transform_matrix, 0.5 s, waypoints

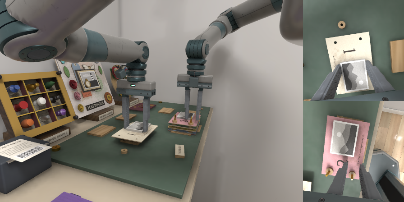R 430 -134 76, 0 0 -100, -90 -44 0, 30. L 526 78 56, 0 0 -100, 91 41 0, 63. Base. Camera 37 490 295, 69 -69 -22, -70 -71 3
right matrix: 0.439 -0.899 -0.001 0.430 -0.899 -0.439 -0.002 -0.134 0.001 0.001 -1.000 0.076; gripper: 0.030
left matrix: -0.411 0.911 -0.003 0.526 0.911 0.411 -0.003 0.078 -0.002 -0.004 -1.000 0.056; gripper: 0.063
base: 0.000 0.000 0.000

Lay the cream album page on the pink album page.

right matrix: 0.623 -0.782 -0.004 0.499 -0.782 -0.623 0.002 -0.283 -0.004 0.002 -1.000 0.081; gripper: 0.032
left matrix: -0.419 0.908 -0.002 0.501 0.908 0.419 -0.003 -0.051 -0.002 -0.003 -1.000 0.108; gripper: 0.058
